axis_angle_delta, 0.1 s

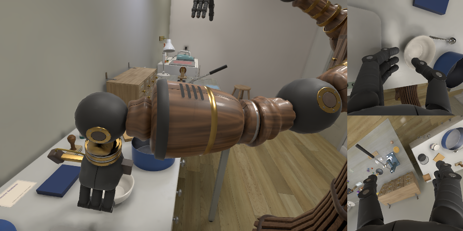R 666 26 1347, 0 0 -100, 0 100 0, 126, tips 0 -75 145, 23 74 147, 0 74 147, -23 74 147. L 581 692 930, 29 -17 -94, 43 -85 29, 28, tips 0 24 145, 23 -22 147, 0 -22 147, -23 -22 147. Camera 299 905 1274, 44 -80 -40, -86 -51 7

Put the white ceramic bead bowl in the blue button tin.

right position: 0.0 0.0 0.0
left position: 0.4 -0.5 -1.9; gripper: 2.8; thumb: 0.0 0.1 0.0; index: 0.0 0.0 0.0; middle: 0.0 0.0 0.0; ring: 0.0 0.0 0.0
